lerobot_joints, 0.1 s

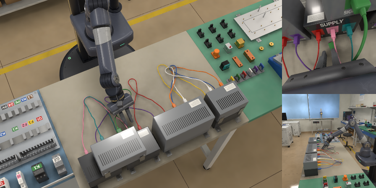R joints 16 41 80 36 26 -52, 672 -119 33, 63 8 -77, 13 -99 0, 18. Torso joints 356. Base. Camera 1267 -398 1503, -42 24 -88, 46 89 2
{"j1.pos": 16.3, "j2.pos": 41.2, "j3.pos": 79.8, "j4.pos": 35.8, "j5.pos": 26.1, "j6.pos": -51.9, "grip.pos": 16, "t1.pos": 355.6, "forward.pos": 0.0, "left.pos": 0.0, "turn_left.pos": 0.0}

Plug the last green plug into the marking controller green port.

{"j1.pos": 16.9, "j2.pos": 42.2, "j3.pos": 79.3, "j4.pos": 37.0, "j5.pos": 26.0, "j6.pos": -53.5, "grip.pos": 26, "t1.pos": 355.6, "forward.pos": -0.1, "left.pos": 0.0, "turn_left.pos": 0.0}
